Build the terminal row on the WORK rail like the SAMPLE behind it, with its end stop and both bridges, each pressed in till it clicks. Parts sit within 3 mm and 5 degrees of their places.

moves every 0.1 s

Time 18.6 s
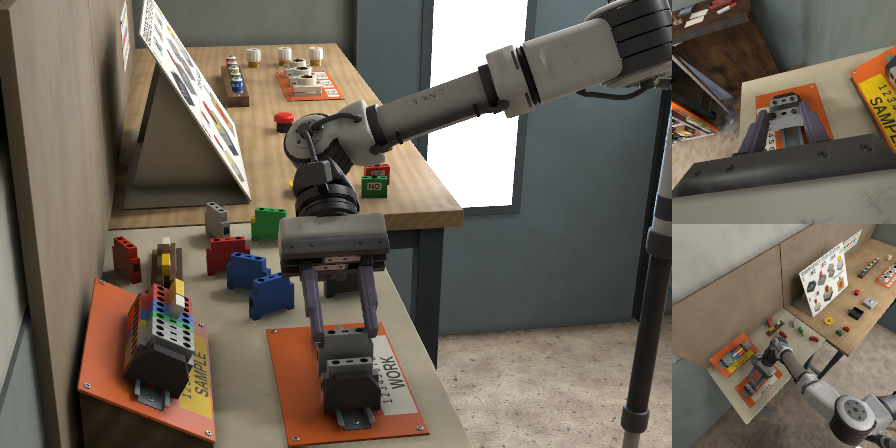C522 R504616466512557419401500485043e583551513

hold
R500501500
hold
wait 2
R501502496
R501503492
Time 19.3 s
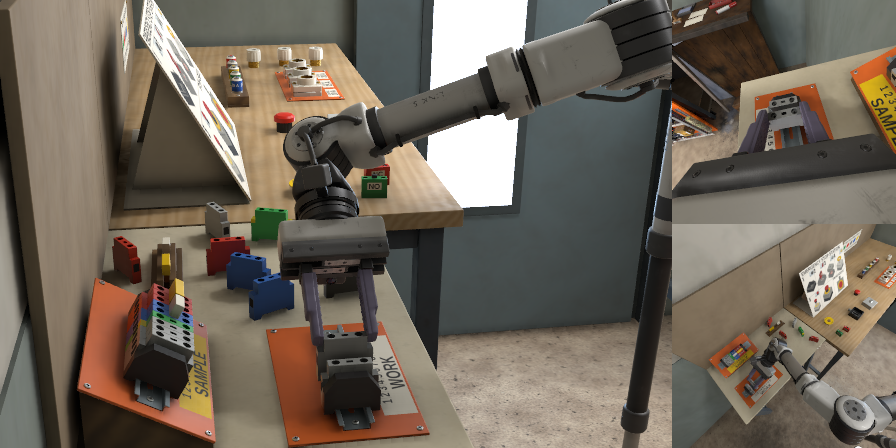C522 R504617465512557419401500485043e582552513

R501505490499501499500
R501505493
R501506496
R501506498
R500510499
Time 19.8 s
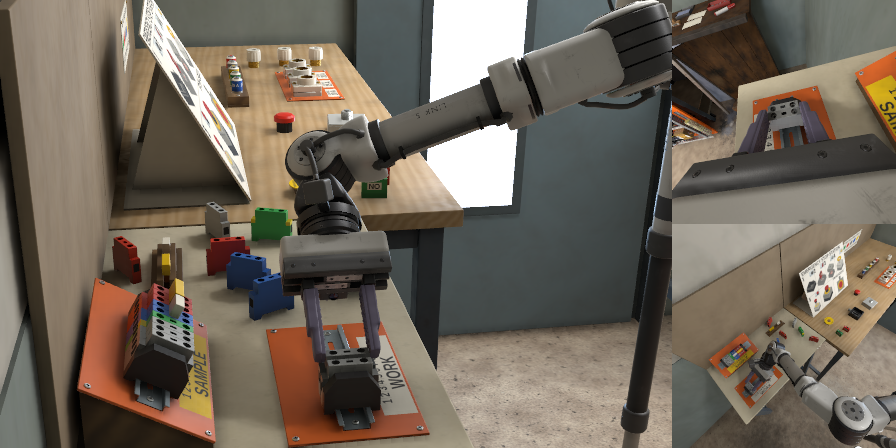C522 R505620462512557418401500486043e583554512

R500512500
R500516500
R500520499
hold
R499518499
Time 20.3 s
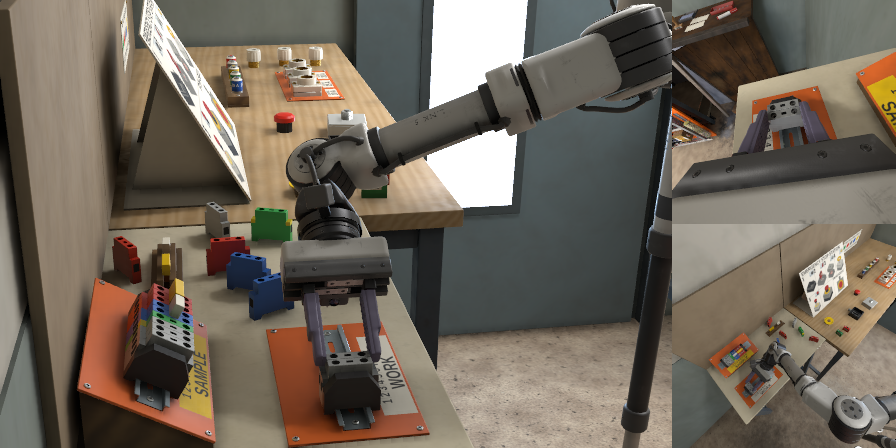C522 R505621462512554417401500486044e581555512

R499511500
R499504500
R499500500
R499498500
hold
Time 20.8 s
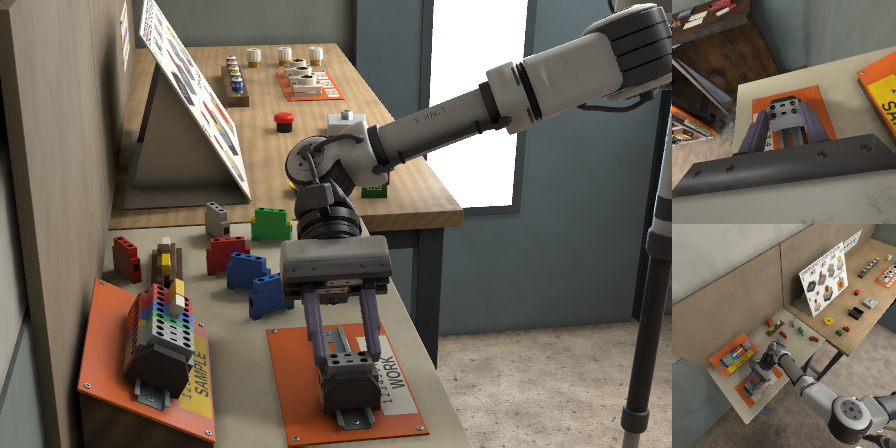C522 R505621462512556418401500486043e582554512

hold
R500500500500500500500
hold
hold
hold
R500500500500500500512
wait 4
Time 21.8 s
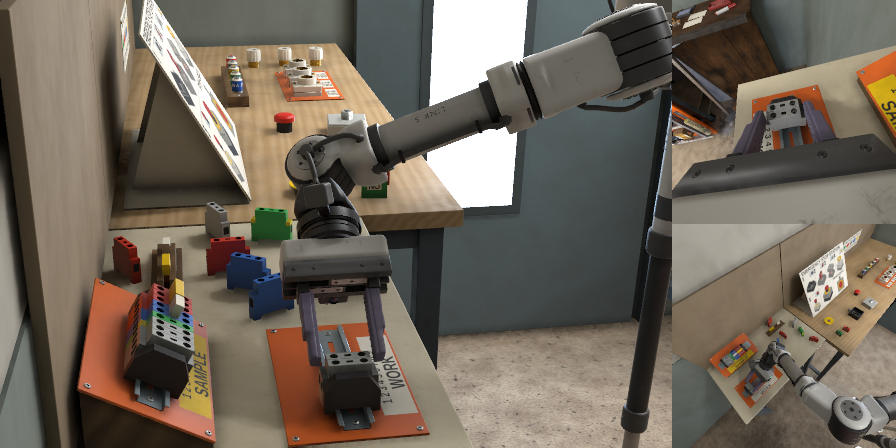C522 R505620462512556418401500486055e582554512

hold
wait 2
R499494506
R497488513501501500500
R493485524501502500500
R489488534500503500506
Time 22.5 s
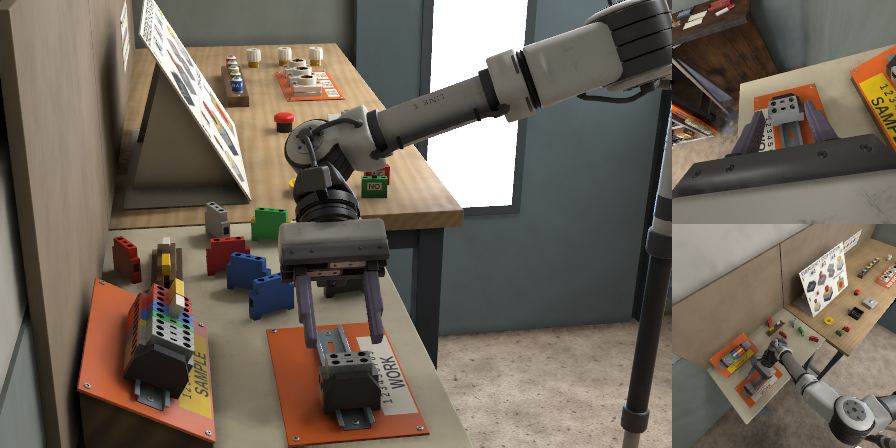C522 R504617467511557418401500487055e582551513

R484492545500509500500
R482494550500514500500
R482497551500517500500
R481498551500518500500
R480500551500519500500
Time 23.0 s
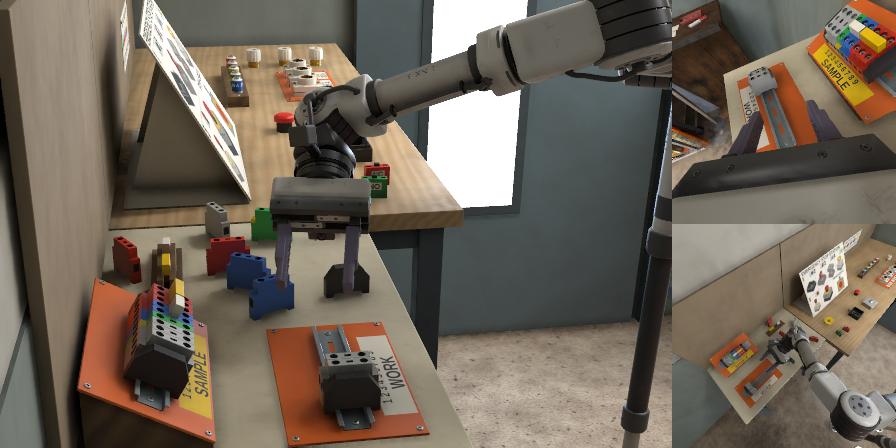C522 R495614492491556418401500511061e581546515

R480500551500519500500
R480500551500519500500
R480500551500519500500
R480500550500519500500e491493507
R480500551500520500500
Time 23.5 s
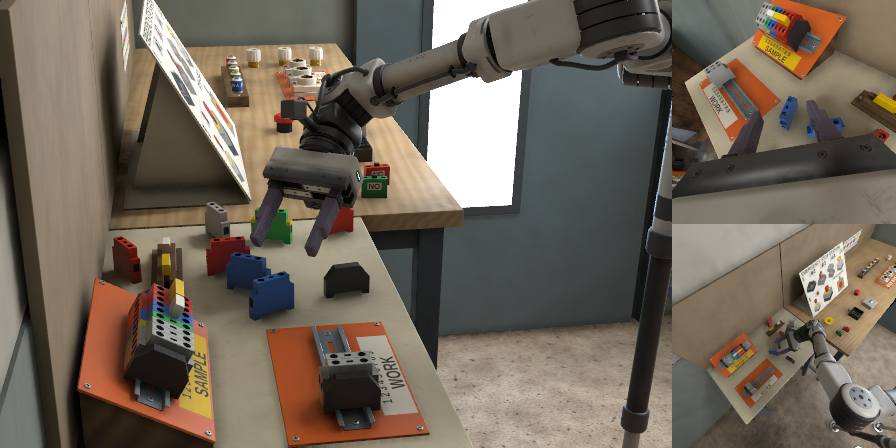C522 R485614519464556426410500544061e577544518

R481500551500520500500
R481501551500519500500
R480501551500519500500
R479501551500519500500e485498510
R479501552500519501500
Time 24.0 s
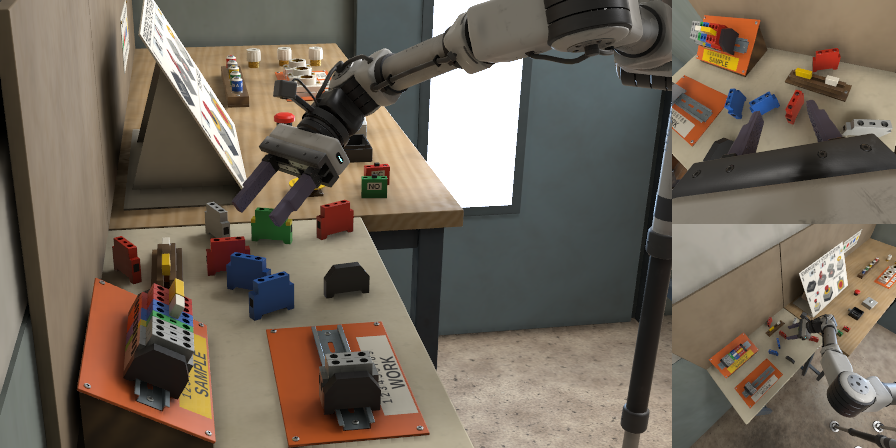C522 R475614545441556442430500572061e570543522

R479502552500519501500
R480503546500514500500
R482504538500509500500
R485504528e481505513
R489505518500502500500e486504510
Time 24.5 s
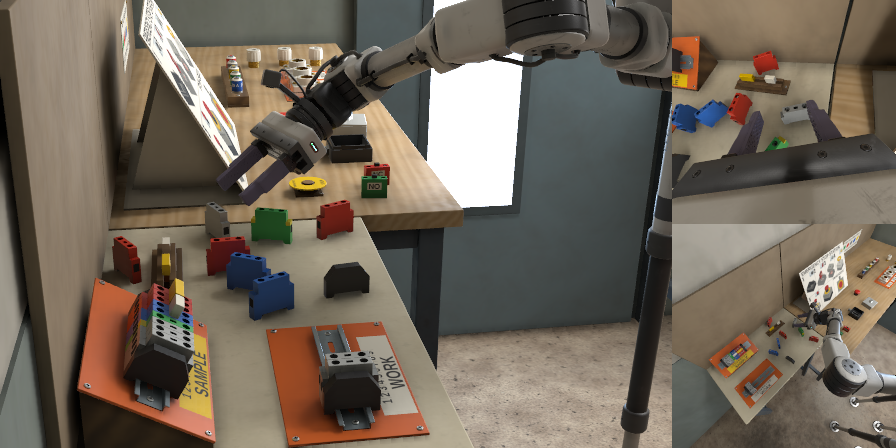C522 R466615567429555456448500585061e560546528

R493505508e492503506
R497504502
hold
hold
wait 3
R496504498
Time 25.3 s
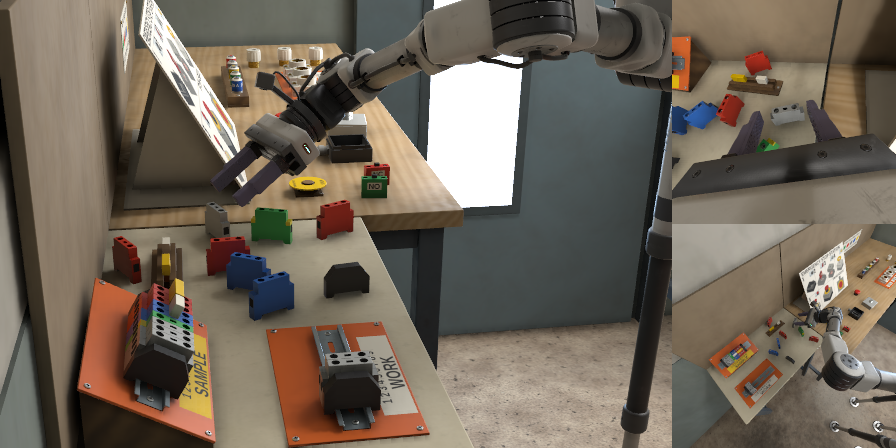C522 R464617569429555457448500585061e558547530

R493508495
R491511495
R492510496500501500500
R495507498
R498504498
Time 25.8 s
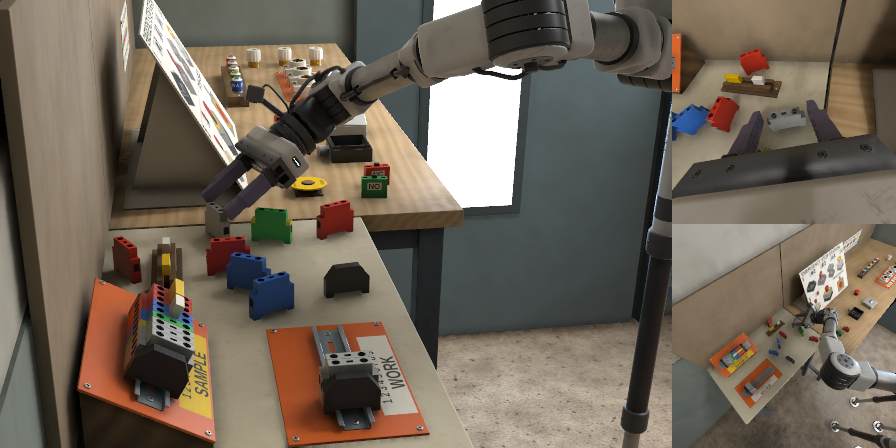C522 R461621567429555457449500586061e556550530

hold
R500501500
R500500500500500500471
R500500500
hold
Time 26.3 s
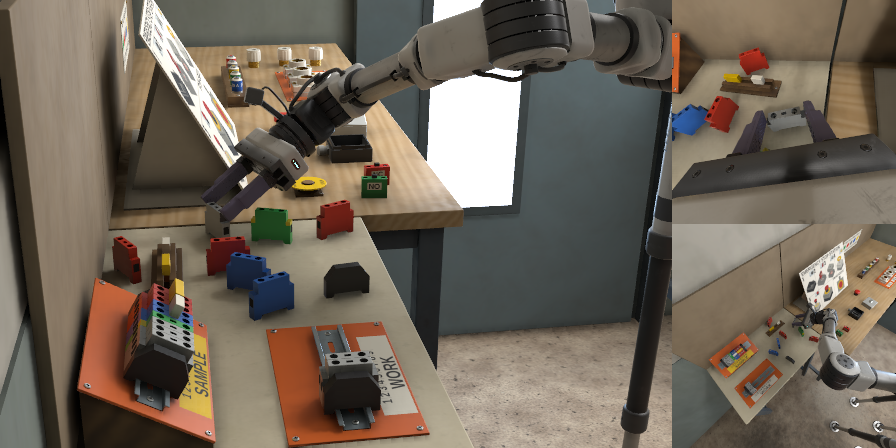C522 R460622567429555457449500586046e556551530

hold
hold
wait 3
R500493500
R501484498
R505474491500498500500
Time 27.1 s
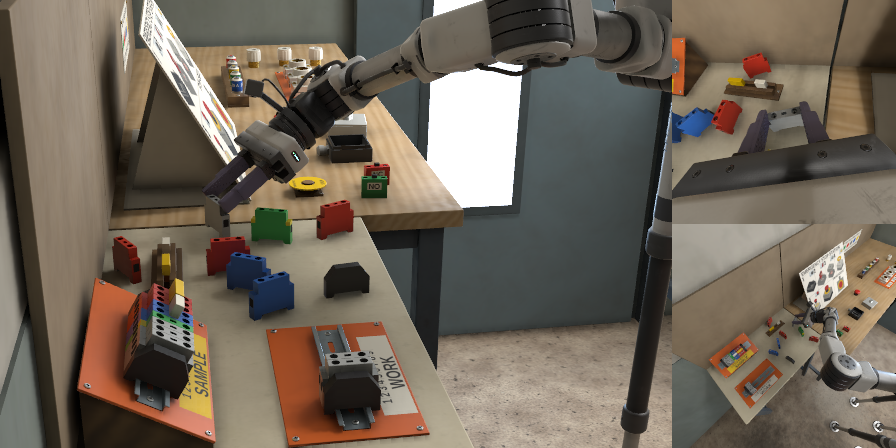C522 R461617567429555457448500586043e557549530

R510469482500495500500e516477494
R516472467500490500500e520480491
R521478457500485500500e522497484
R524488451500482500500e521507482
R525493450500480500500e518503486
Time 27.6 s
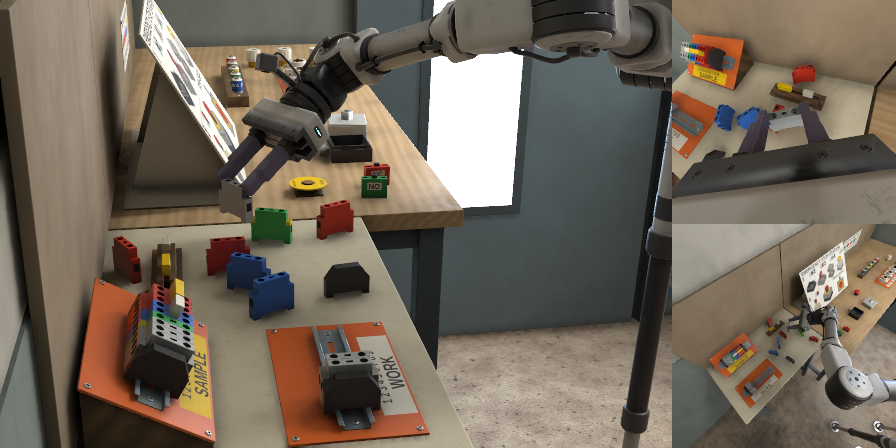C522 R470606547440556442430500572043e567544523

R525497450500480500500e516499490
R525498450500480500500e515499491
R525500450500480500500e514500492
R525500450500480500500e513499493
R525500450499481500500
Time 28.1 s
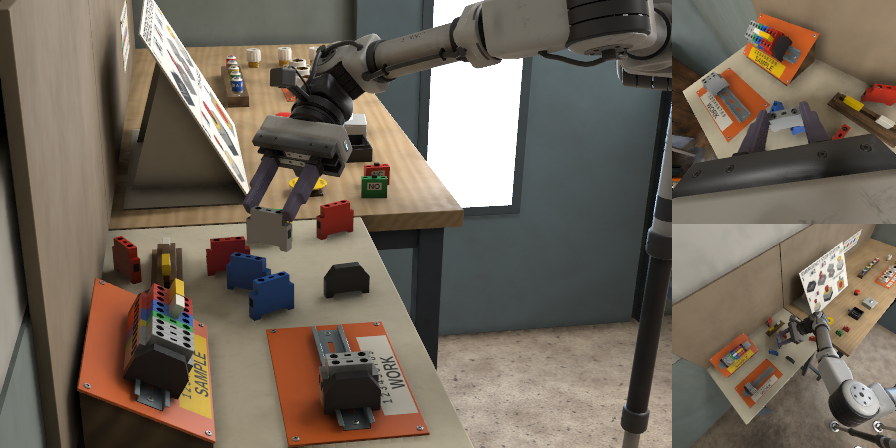C522 R483606521464556425410500543043e575544518

R525500450499481500500
R525502450500480500500
R523502451500480500500
R523504451500481500500
R523506451500481500500
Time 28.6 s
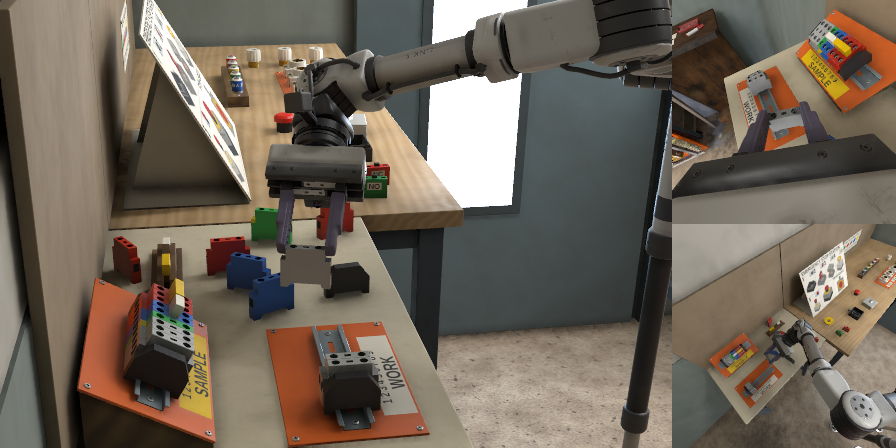C522 R495607495492556417400500510043e581546515

R522510450500481500500
R520512450500483500500e499507498
R516515456500487500500e498506499
R512515464499492500500
R507515474500496500500
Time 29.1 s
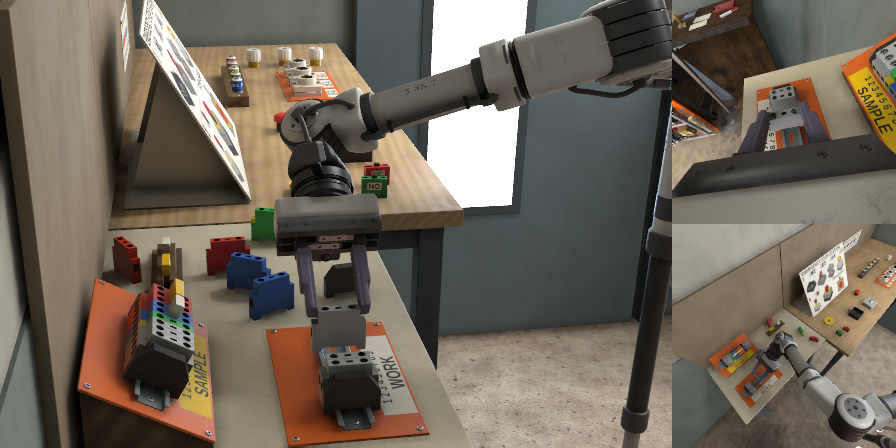C522 R503613474511556418401500486043e581551513

R504512482
R501508490
R500504496
R500501498
hold
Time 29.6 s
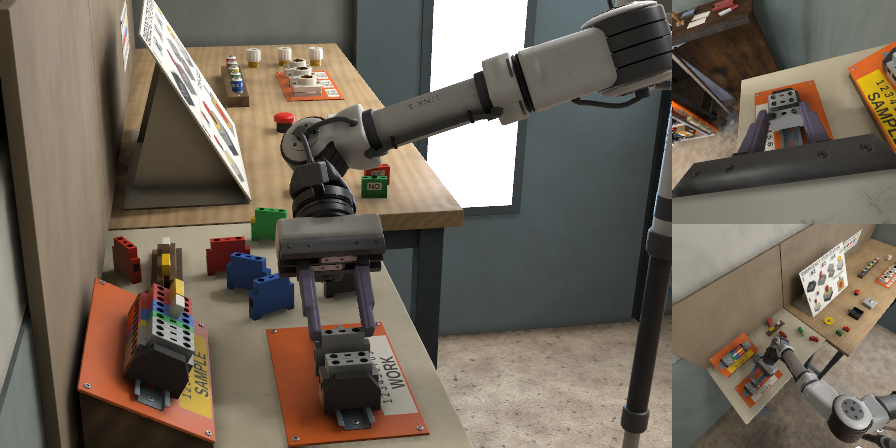C522 R504617468512556418401500485043e582553513

hold
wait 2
R501501497499500500500
R502503493499501500500
R502504491
R501504492
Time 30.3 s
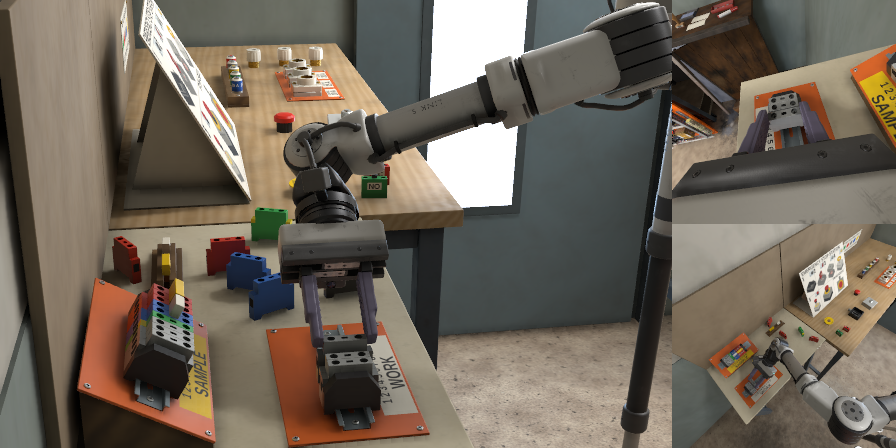C522 R504618466512555417401500486043e582554512

R501505496
R500507498
R500510499
R500512500
R500516500
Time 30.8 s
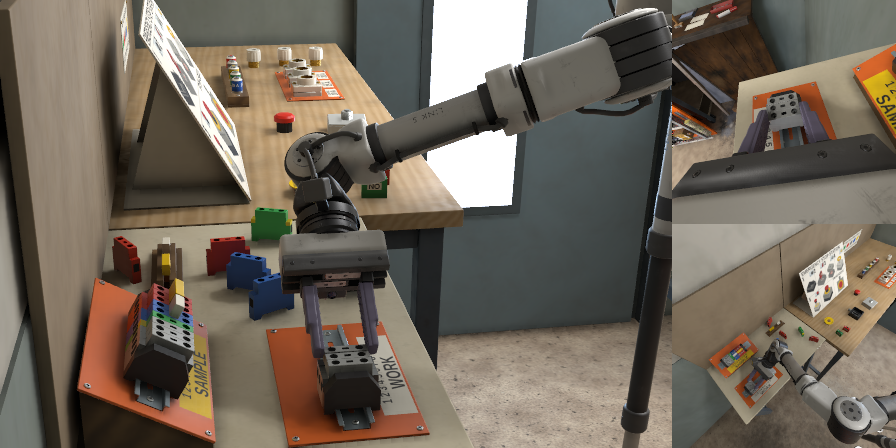C522 R504620465512554417401500486043e582556512

R500520499
hold
R500518499
R500511499
R500504500
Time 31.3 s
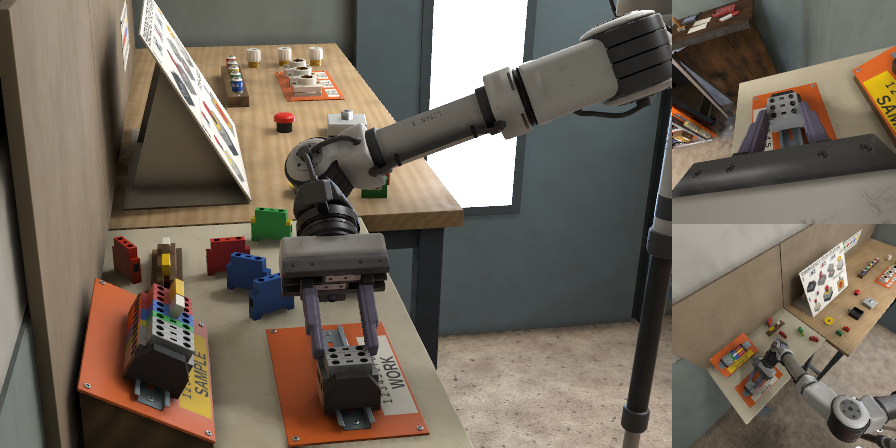C522 R504620465512552416401499486043e581556512

R500501500
R500498500
hold
hold
R500500500500500500500
hold
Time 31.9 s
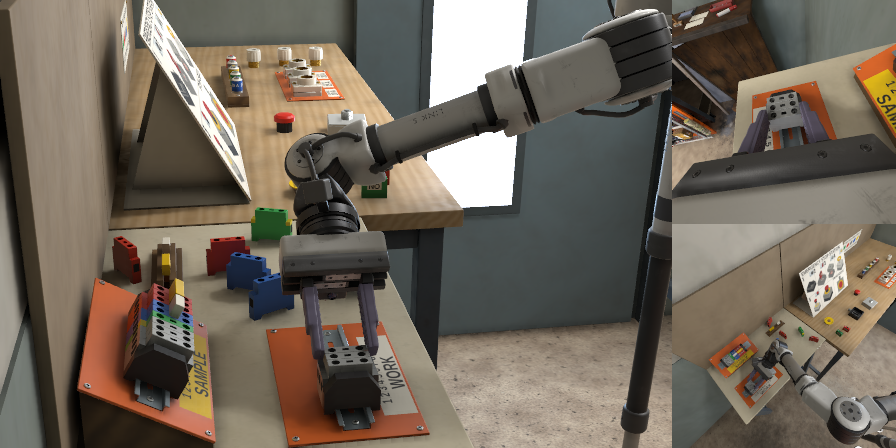C522 R504620465512555417401499486043e582556512

hold
hold
R500500500500500500512
hold
hold
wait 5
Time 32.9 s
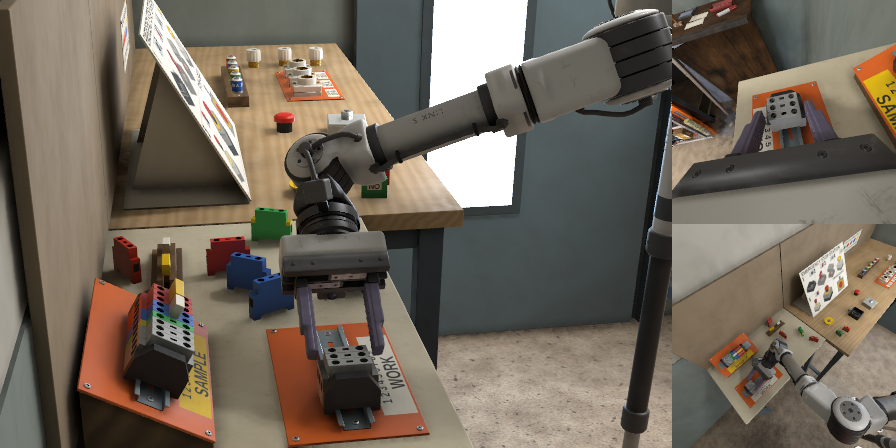C522 R504620465512555417401500486055e582556512

R499494506
R497488514
R494485526500501500500
R492488538500502500506
R489491551500504500500
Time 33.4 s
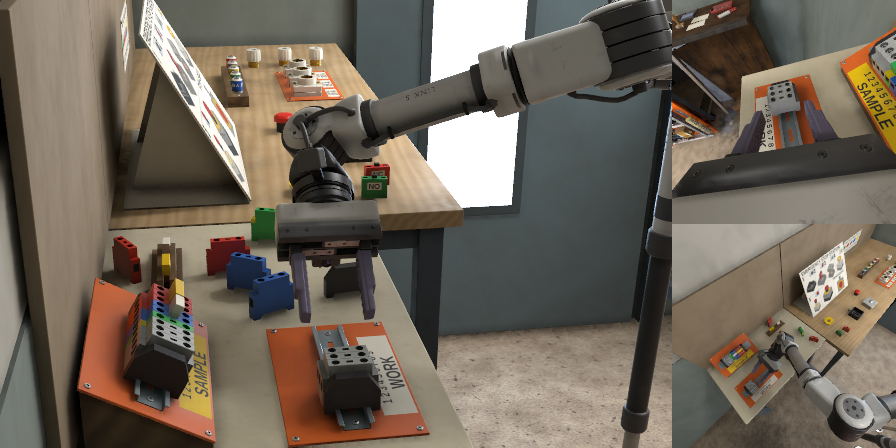C522 R502615478510555417401499488055e581552513

R486494560501506499500
R485497564501507499500
R485499565501507500500
R485500564500507500500
R485500564500508500500
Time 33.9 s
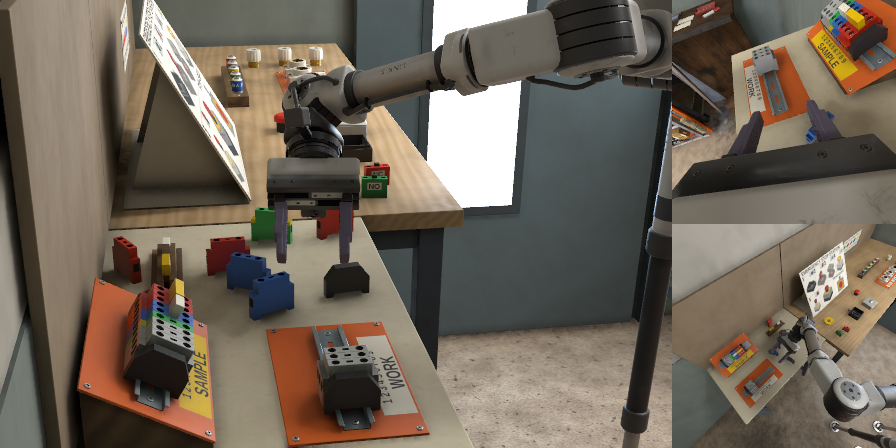C522 R495613511499555417400500501061e572550518

R484500564501508500500e472495520
R485500564501508500500e469489526
R485500564501507500500e468492528
R485501565501508500500e468500528
R484501565501508500500e468494534
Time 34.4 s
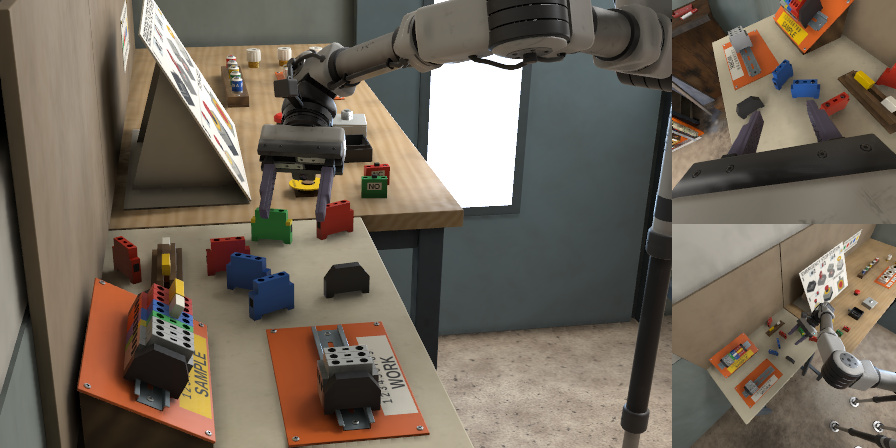C522 R487614544487557419401500515061e557548531

R484502563501507500500e469492537
R486502555501505500500e472499534
R489504545500504499500e477507527
R491505532e484506520
R493506520e488500519
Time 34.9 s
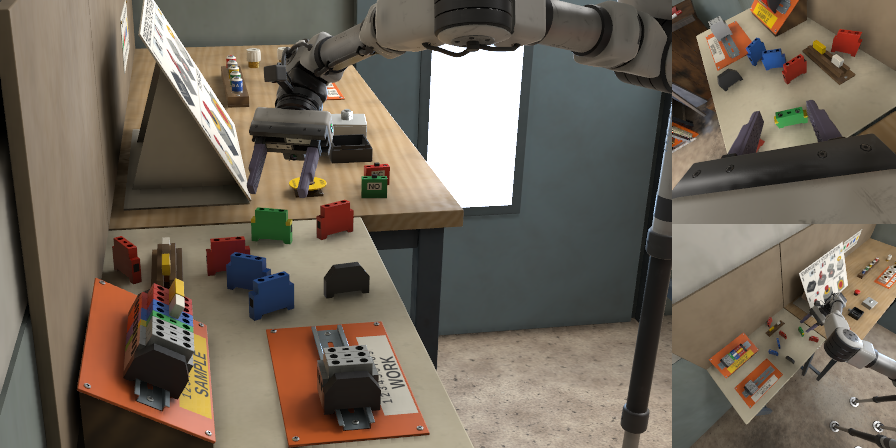C522 R482615568482557420403501522061e543548547

R495505509e494494513
R498503502e498493507
R500502499e501495501
R500501499
hold
hold
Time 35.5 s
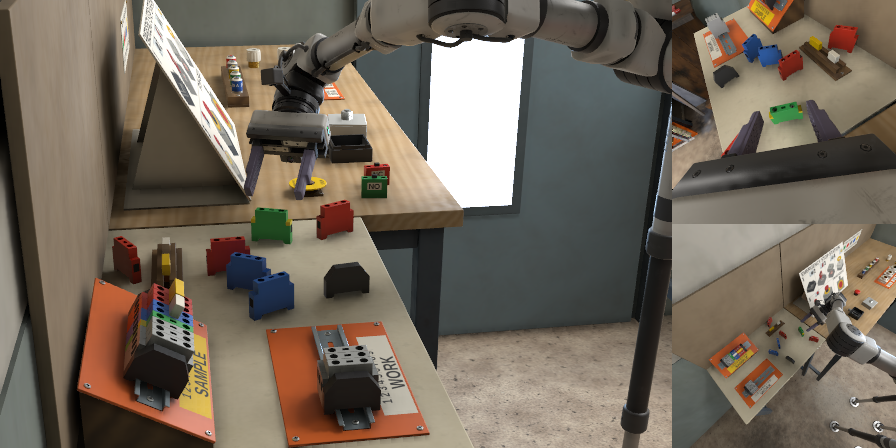C522 R481617569482557420403501523061e542545551

hold
R499504495
R499508490
R499511488500499500500
R499510490
R499508494
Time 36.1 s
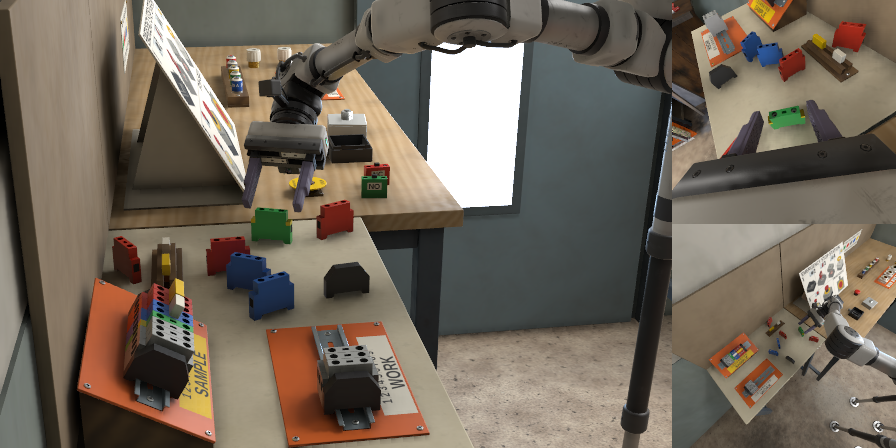C522 R480620565482557420402500522061e542547549

R500505497
R500502499
hold
R500500500500500501471
hold
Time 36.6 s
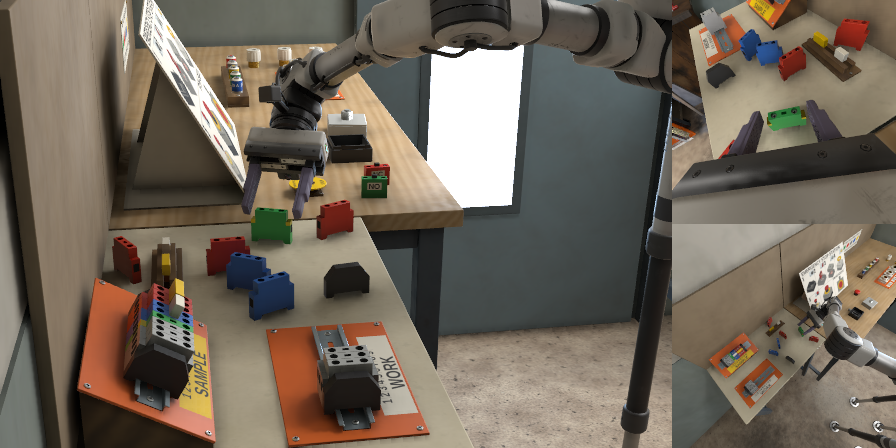C522 R480622564482557420402500522061e542548549

hold
hold
hold
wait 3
R500492500
R500483498
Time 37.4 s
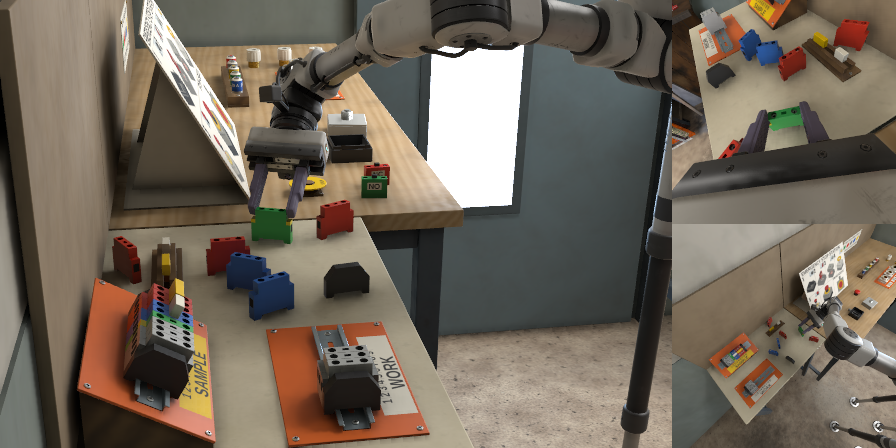C522 R480621564482557420402500522043e543547548

R503474490500499500500
R506470478500497499500
R511471462500495499500
R514477448500494500500
R517487440500493500500
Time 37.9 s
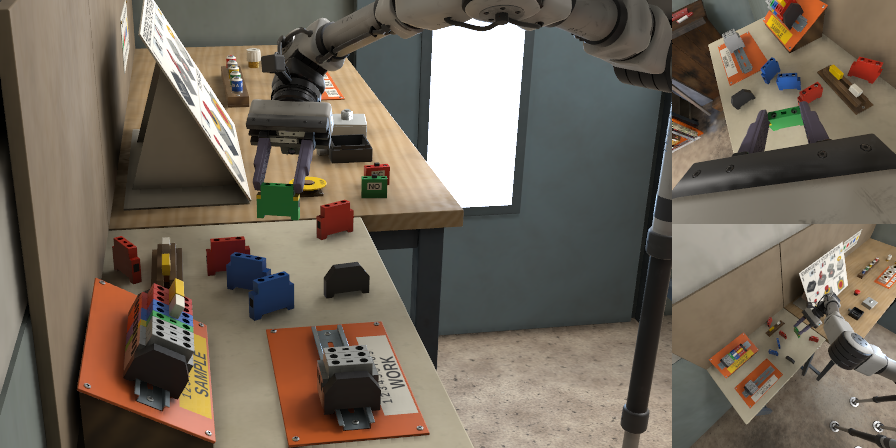C522 R484607550487557419401500516043e552538540

R517494438500492500500
R517498438500492500500
R517499438500492500500
R518500438500492500500e528507474
R518501439500492500500e527512474
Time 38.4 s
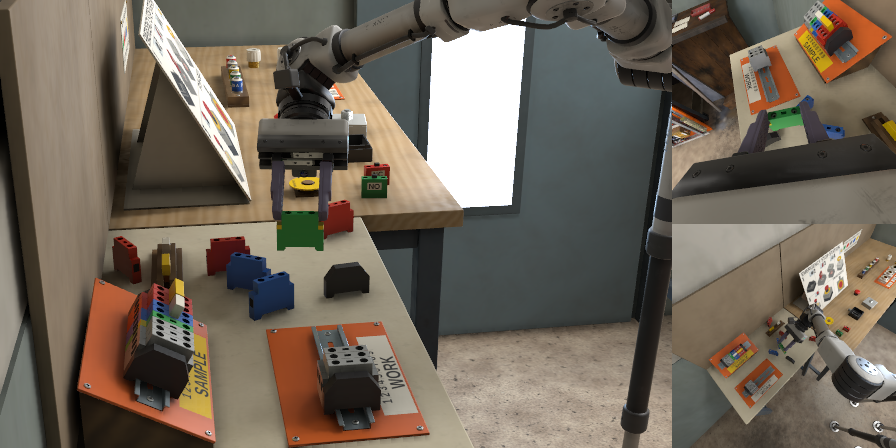C522 R491606521497557418400500503043e567536527

R517504438499492500500
R516506439499493500500
R516510439500493500500
R515512441500493500500
R513515449500495500500
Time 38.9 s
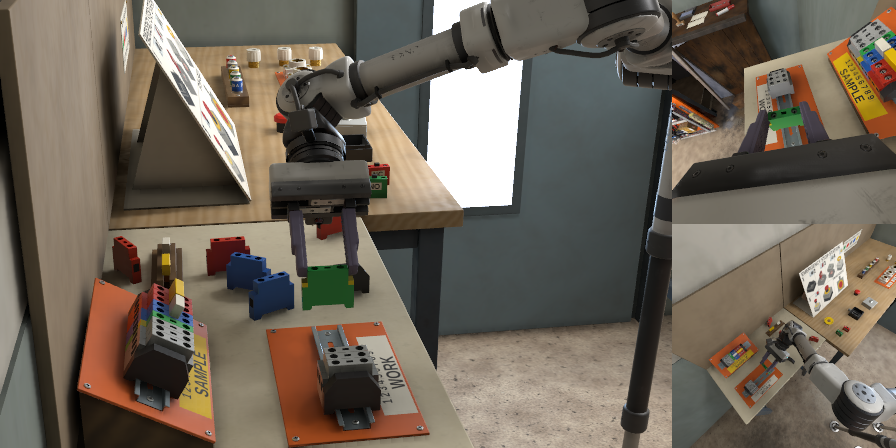C522 R500610486510557419401500488043e577542518

R509517460500497500500
R505515473
R503512482
R502507490
R501504495
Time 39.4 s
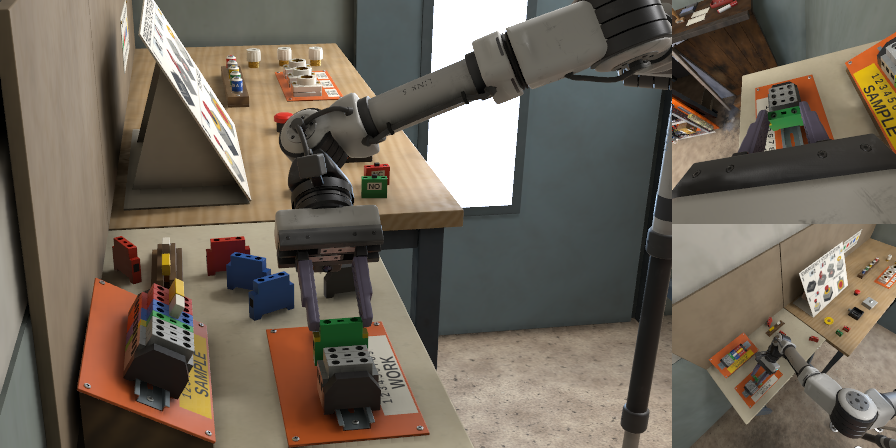C522 R503617472512557419401501485043e579547515

R500502499
hold
hold
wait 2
R501501496
R501503492499500500500
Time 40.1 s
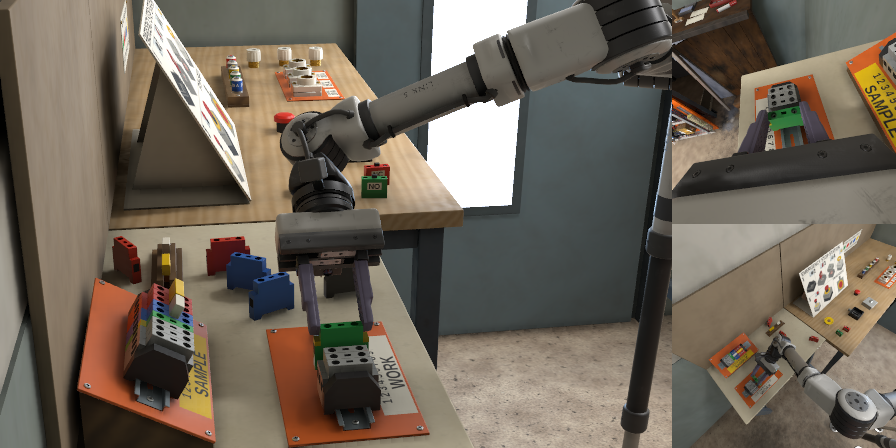C522 R503617471512557419401500485043e580547515

R502504491
R501505493
R501505496
R500506498
R500509499
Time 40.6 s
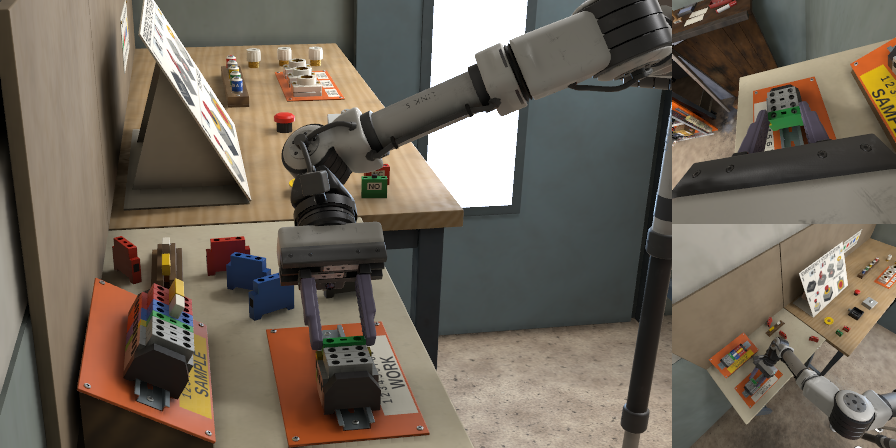C522 R504620468512557419401500485043e580549514

R500513500
R500516500
R500520499
hold
R500518500
